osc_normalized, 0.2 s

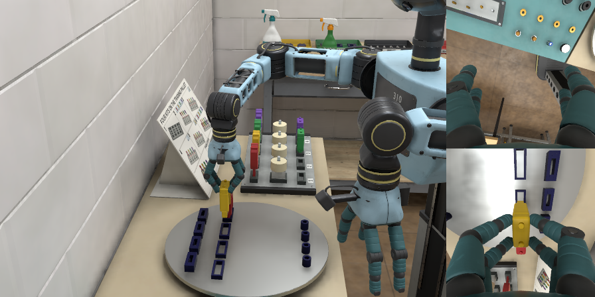R 488 -145 167, 0 0 -100, 96 -27 0, 18, tips 19 -16 130, 19 18 131, -19 18 131, -19 -17 131. L 359 443 338, 0 0 -100, 0 -100 0, 112, tips 19 66 131, 19 -66 131, -19 -66 131, -19 66 131. Base. Camera 688 1088 843, -14 -90 -42, -99 16 -2

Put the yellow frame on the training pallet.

[-0.066, -0.143, 0.231, 0.007, -0.002, -0.001, 0.94, 0.000, 0.000, 0.000, 0.000, 0.000, 0.000, 0.000, 0.000, 0.000, 0.000, 0.000, 0.000, 0.000, 0.000, 0.000, 0.000, 0.000, 0.000, -1.00, 0.000, 0.000, 0.000, 0.000, 0.000, 0.000, 0.000, 0.000, 0.000, 0.000, 0.000, 0.000, 0.000, 0.000, 0.000]
